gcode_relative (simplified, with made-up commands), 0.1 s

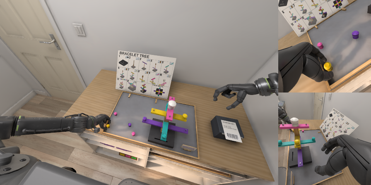R 493 -239 298, -38 32 -87, 65 76 0, 41, tips 12 12 104, 20 66 105, 6 66 105, -8 34 55, -18 33 50. L 389 287 30, -1 -26 -97, -100 6 0, 19, tips 12 -18 104, 13 -61 106, 5 -37 62, -8 -34 55, -18 -33 50. Base. Camera 130 20 674, 65 17 -74, 26 -97 0

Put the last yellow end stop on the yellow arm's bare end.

T1 G91 G1 X0.0 Y0.0 Z0.0 A0.0 B0.0 C0.0 S41.1
